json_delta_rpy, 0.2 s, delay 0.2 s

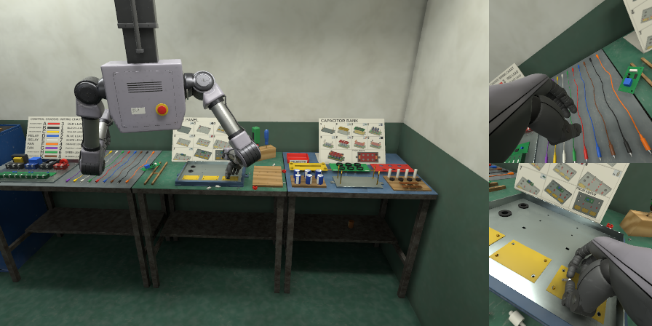R 293 -342 802, -3 36 -93, 98 -16 -9, 0, tips 16 35 108, 22 54 109, 5 44 71, -11 40 63, -27 38 56. L 460 309 1008, 0 0 -100, -100 0 0, 19, tips 15 -30 124, 22 -63 125, 5 -64 125, -12 -63 122, -32 -65 109. Base. Camera -1302 -136 1599, 90 -18 -40, -20 -98 -1

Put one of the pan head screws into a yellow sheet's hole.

{"right": {"position": {"x": 0.4, "y": -0.1, "z": 4.6}, "middle": {"middle_x": 0.0, "middle_y": 0.0, "middle_z": -1.7}}}
